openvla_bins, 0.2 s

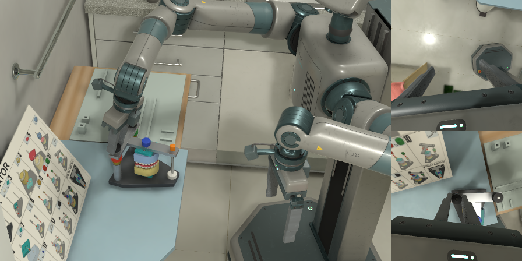R -226 41 1740, -25 66 71, 47 -56 68, 29. L 193 191 1422, -3 76 65, -19 -65 74, 128. Base. Camera 1319, 3 -76 -65

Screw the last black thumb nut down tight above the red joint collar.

128 128 128 128 128 128 87 128 128 128 128 128 128 255 128 128 128
